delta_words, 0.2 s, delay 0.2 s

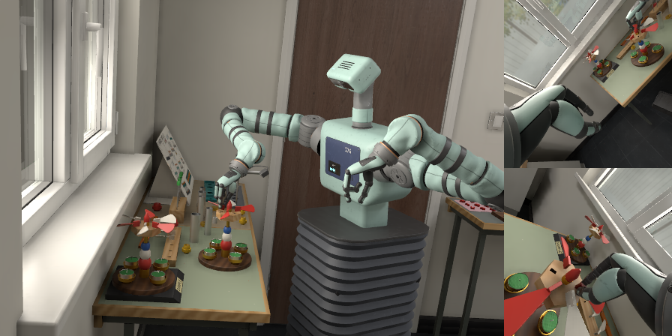R -49 510 1591, -10 99 -9, -73 -14 -67, 0, tips 13 31 104, 14 45 106, 6 37 53. L 284 347 1225, -1 100 0, 100 1 2, 7, tips 13 -25 105, 13 -54 106, 5 -37 62. Base. Camera 689, 2 23 97, 100 -9 0

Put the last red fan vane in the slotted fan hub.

R right 0 tipaway 0 open 6t500494500i499507499m500500500 L right 0 close 1t500500500i500500500m500500499 B500500500
